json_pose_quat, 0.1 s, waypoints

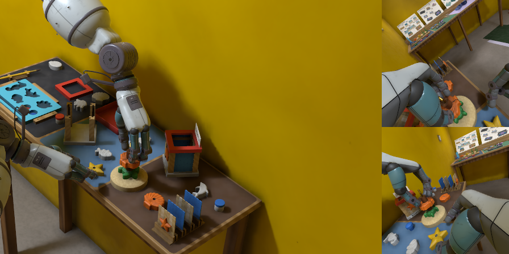R 509 113 42, 72 35 -60, 44 -90 1, 32, tips 21 21 153, 22 94 155, 9 54 89. L 631 80 104, 0 0 -100, -25 97 0, 34, tips 22 -31 153, 34 -85 155, 9 -85 155. Base. Camera 205 -1217 1166, 34 74 -58, 93 -35 10
{"right": {"position": [0.509, 0.113, 0.042], "rotation": [0.098, -0.871, -0.201, -0.437], "gripper": 0.032, "thumb": [0.021, 0.021, 0.153], "index": [0.022, 0.094, 0.155], "middle": [0.009, 0.054, 0.089]}, "left": {"position": [0.631, 0.080, 0.104], "rotation": [0.001, -0.127, 0.992, 0.000], "gripper": 0.034, "thumb": [0.022, -0.031, 0.153], "index": [0.034, -0.085, 0.155], "middle": [0.009, -0.085, 0.155]}, "base": [0.000, 0.000, 0.000]}

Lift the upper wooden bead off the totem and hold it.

{"right": {"position": [0.497, 0.108, 0.047], "rotation": [0.097, -0.871, -0.200, -0.438], "gripper": 0.031, "thumb": [0.021, 0.022, 0.153], "index": [0.022, 0.093, 0.154], "middle": [0.009, 0.054, 0.092]}, "left": {"position": [0.631, 0.080, 0.106], "rotation": [0.005, -0.127, 0.992, -0.001], "gripper": 0.033}}
